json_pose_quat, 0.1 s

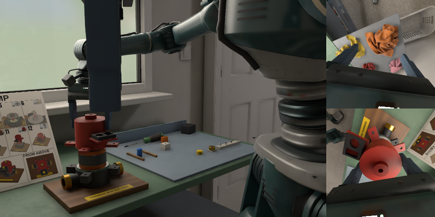R 427 -351 192, 0 0 -100, 95 -32 0, 91. L 346 282 365, 0 0 -100, 0 100 0, 110. Base. Camera 333 563 393, -12 -98 -17, -99 12 0
{"right": {"position": [0.427, -0.351, 0.192], "rotation": [0.001, -0.811, -0.585, 0.000], "gripper": 0.091}, "left": {"position": [0.346, 0.282, 0.365], "rotation": [0.000, 0.000, -1.000, 0.000], "gripper": 0.110}, "base": [0.000, 0.000, 0.000]}

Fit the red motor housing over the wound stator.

{"right": {"position": [0.427, -0.351, 0.188], "gripper": 0.083}, "left": {"position": [0.345, 0.282, 0.365]}}
